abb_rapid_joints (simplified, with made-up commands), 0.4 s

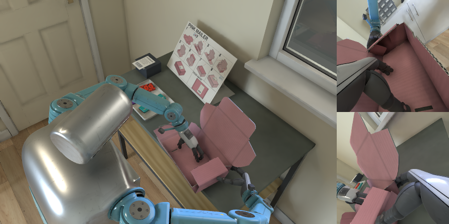R joints 87 40 -132 64 -148 -52 -38, 532 -169 62, -33 93 -17, 91 27 -31, 89, tips 15 -5 124, 21 99 125, 5 99 125. L joints 77 28 -92 86 88 -41 -27, 497 25 16, 1 -2 -100, -20 98 -2, 95, tips 16 7 123, 22 -103 125, 4 -104 125. Torso joints 285. Base. Camera -59 -551 1173, 41 54 -74, 80 -61 0
T_ROB_R: MoveAbsJ [86.6,40.4,-131.9,63.8,-147.7,-51.5,-38.4], v10, fine, tool0;
T_ROB_R: g_MoveTo 88.6;
T_ROB_R: Set_thumb [15.0,-4.5,124.4];
T_ROB_R: Set_index [21.3,99.4,124.8];
T_ROB_R: Set_middle [4.7,98.7,125.2];
T_ROB_L: MoveAbsJ [76.7,27.6,-91.7,85.5,87.9,-41.5,-27.0], v10, fine, tool0;
T_ROB_L: g_MoveTo 95.4;
T_ROB_L: Set_thumb [16.0,6.8,122.8];
T_ROB_L: Set_index [21.6,-103.4,125.0];
T_ROB_L: Set_middle [4.3,-103.8,125.1];
Set_torso [284.6];
Set_base [0.0,0.0,0.0];

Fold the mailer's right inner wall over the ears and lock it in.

T_ROB_R: MoveAbsJ [87.2,47.1,-128.1,78.7,-144.3,-38.6,-47.4], v150, fine, tool0;
T_ROB_R: g_MoveTo 87.8;
T_ROB_R: Set_thumb [15.0,-5.0,124.9];
T_ROB_R: Set_index [21.4,97.9,125.5];
T_ROB_R: Set_middle [4.6,98.8,125.2];
T_ROB_L: MoveAbsJ [76.3,27.3,-91.9,84.8,88.0,-41.5,-27.5], v20, fine, tool0;
T_ROB_L: g_MoveTo 93.3;
T_ROB_L: Set_thumb [15.3,5.6,123.0];
T_ROB_L: Set_index [21.5,-103.2,125.5];
T_ROB_L: Set_middle [4.3,-101.8,126.1];
Set_base [0.0,-0.1,0.0];
